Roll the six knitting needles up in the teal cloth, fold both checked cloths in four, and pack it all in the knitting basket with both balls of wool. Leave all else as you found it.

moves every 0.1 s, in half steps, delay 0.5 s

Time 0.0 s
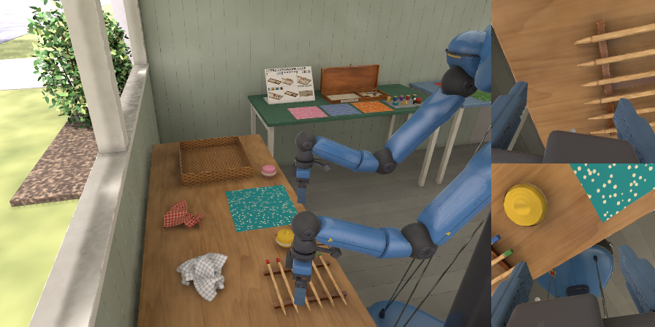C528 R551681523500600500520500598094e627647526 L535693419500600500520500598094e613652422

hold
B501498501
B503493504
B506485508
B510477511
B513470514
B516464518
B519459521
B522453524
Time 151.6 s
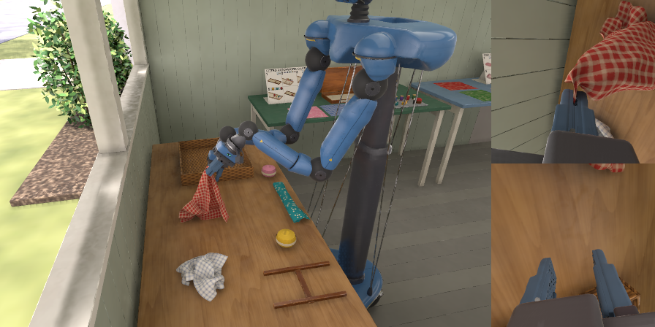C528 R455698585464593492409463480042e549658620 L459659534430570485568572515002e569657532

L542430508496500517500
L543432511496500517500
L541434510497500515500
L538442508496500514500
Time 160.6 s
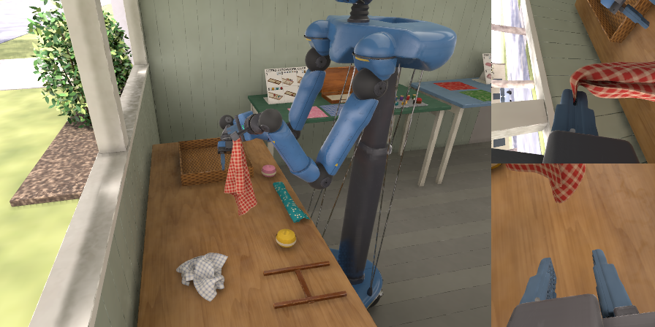C528 R477686585505571430401492485042e552660631 L482617538443542570527591467002e564654514

R513494491487496494500 L499498497500522500500
R512496493487496494500 L501500498500520500500
R510496495489498495500 L501500498500518500500
R509496494491498496500 L499498497500516500500
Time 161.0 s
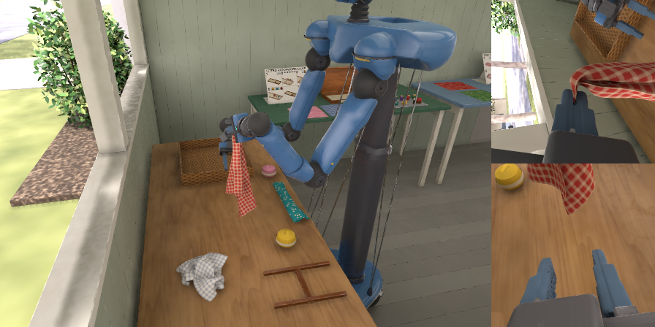C528 R481685583512561422402496482042e553660632 L482617538459542581519591462002e558651510

R508496495492498497500 L500498500500512500500
R504496498495498497500 L500500500500508500500
R503498499497500498500
L500500500500502500500
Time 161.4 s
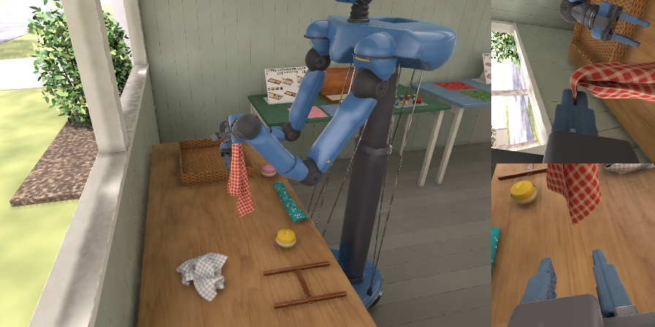C528 R483684582517552416402499480042e553660632 L482617537473542587513591460002e553647508

hold
hold
hold
hold
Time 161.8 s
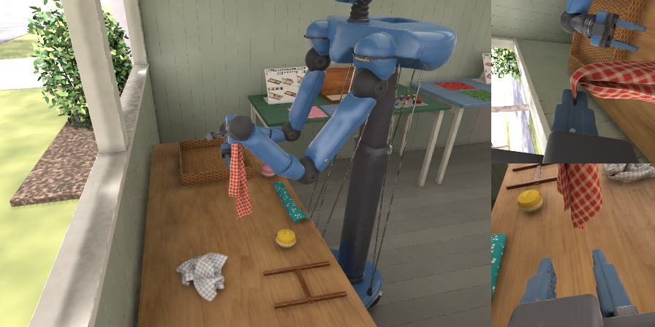C528 R484683581519547414402500479042e553660632 L481617537480542589509591459002e550644507

hold
hold
hold
hold
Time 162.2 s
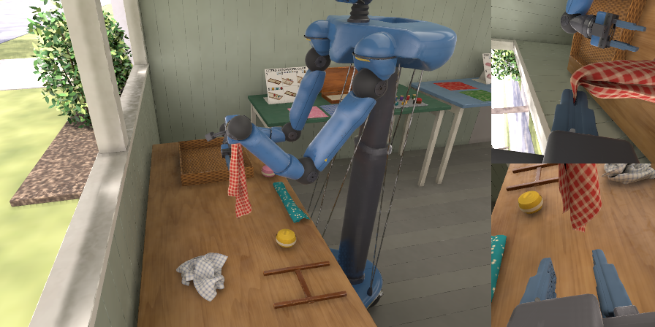C528 R484683581519547414402500479042e553660632 L481617537481542589509591459002e549644507

hold
hold
hold
hold
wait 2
